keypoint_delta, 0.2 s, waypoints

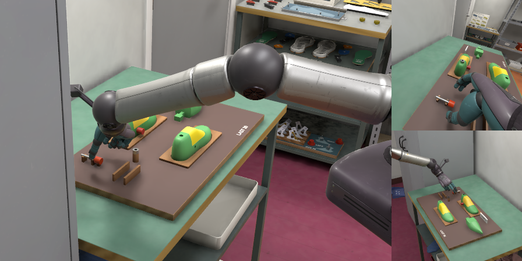R -195 715 1224, -39 91 18, 41 0 91, 58, tips 15 10 124, 23 83 125, 6 84 125, -10 40 66, -22 40 59. Camera 784, 3 47 88, 100 -6 0

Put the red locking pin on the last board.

R497505496497498504501498502t500500500i500500500m500500500r500500499l500500500
